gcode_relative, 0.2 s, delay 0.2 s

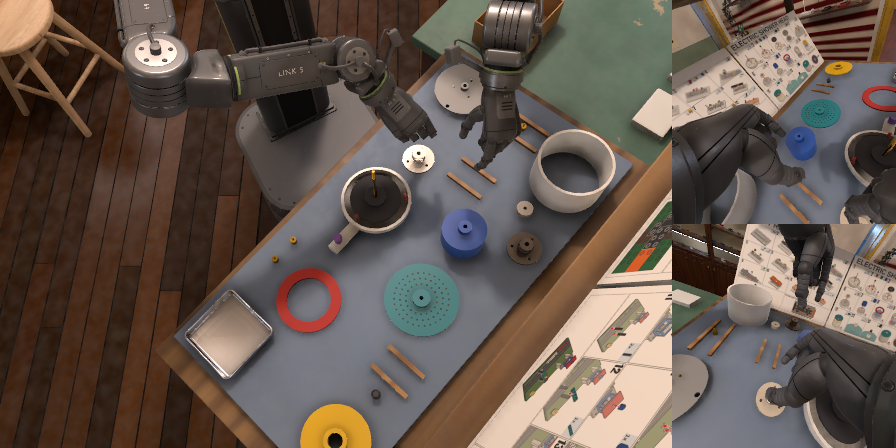R 510 96 976, -7 36 -93, 99 17 0, 24, tips 12 14 104, 12 65 105, 6 36 63, -8 34 55, -18 33 50. L 624 122 1038, -9 -36 -93, -99 17 3, 32, tips 13 -9 104, 12 -71 105, 5 -36 62, -8 -34 55, -18 -33 50. Base. Camera 983 -206 1904, -37 8 -92, 45 89 -11

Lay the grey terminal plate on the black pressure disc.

T1 G91 G1 X-19.7 Y37.6 Z-16.0 A0.2 B-0.2 C4.6 S24.1
T2 G91 G1 X0.0 Y0.0 Z0.0 A0.0 B0.0 C0.0 S32.6
